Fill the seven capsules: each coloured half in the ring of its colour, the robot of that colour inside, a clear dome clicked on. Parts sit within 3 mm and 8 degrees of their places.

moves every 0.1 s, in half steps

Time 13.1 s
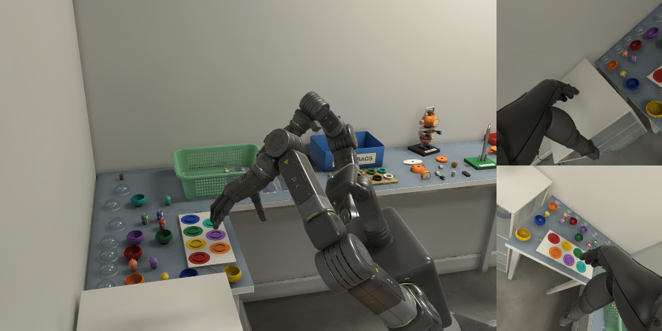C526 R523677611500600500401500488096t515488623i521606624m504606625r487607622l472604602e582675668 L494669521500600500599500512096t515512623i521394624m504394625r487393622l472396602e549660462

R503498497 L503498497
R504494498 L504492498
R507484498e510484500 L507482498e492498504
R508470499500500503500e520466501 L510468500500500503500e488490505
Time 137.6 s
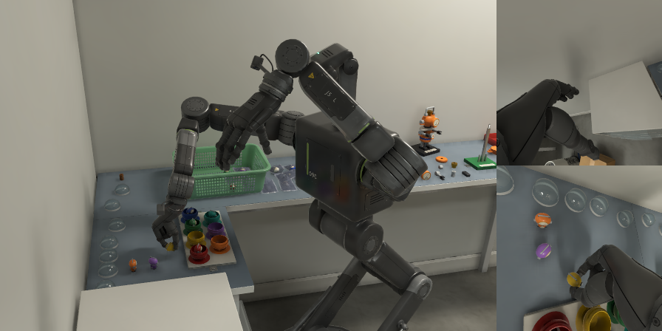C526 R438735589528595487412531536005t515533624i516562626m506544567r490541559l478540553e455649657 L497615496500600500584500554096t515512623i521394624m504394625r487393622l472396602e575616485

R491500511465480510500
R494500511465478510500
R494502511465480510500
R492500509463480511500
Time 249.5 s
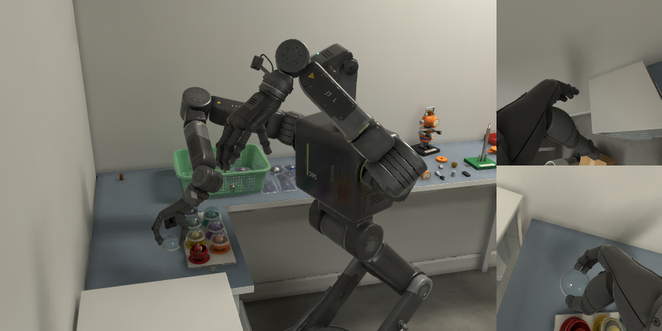C526 R444718573497598480401500514046t515515624i524577625m506577625r490542556l478542551e456638647 L497615495500600500584500554096t515512623i521394624m504394625r487393622l472396602e574616485

R601506560500486500500e502494541
R589516553498486499500
R569526539500488497500
R542526524501492498500
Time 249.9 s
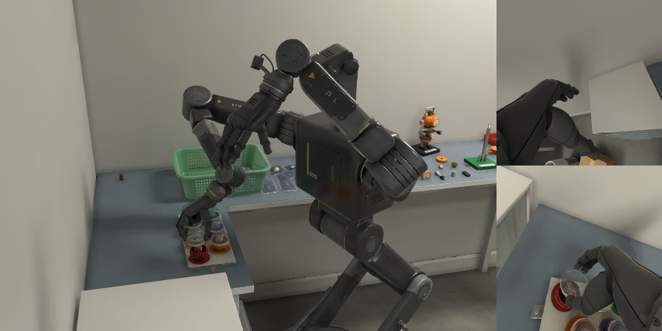C526 R460722582499598480400500506046t515515624i524577625m506577625r490542556l478542551e456639654 L497615496500600500584500554096t515512623i521394624m504394625r487393622l472396602e574616485

hold
R506504502
hold
hold
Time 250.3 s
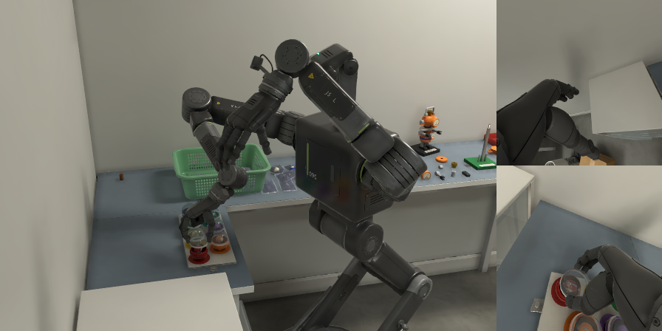C526 R461724583499598480400500505048t515514625i524577625m506578625r490542556l478542551e456640654 L497615495500600500584500554096t515512623i521394624m504394625r487393622l472396602e574616485

R503512500
R501524498499500502500
R501530498
R502522501497500500500
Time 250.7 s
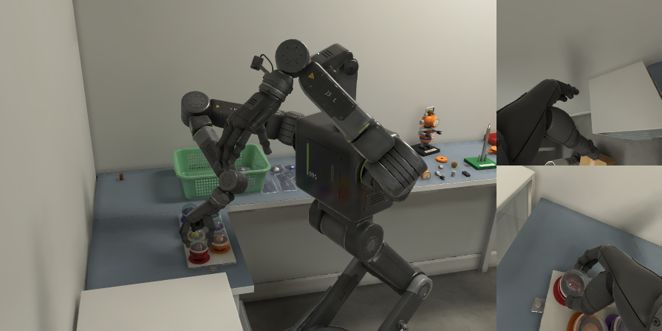C526 R461728582499598479400500505048t515514625i524577625m506578625r490542556l478542551e455643652 L497615495500600500584500554096t515512623i521394624m504394625r487393622l472396602e574616485

R503516503497500500500
R502512501
R502508501
hold
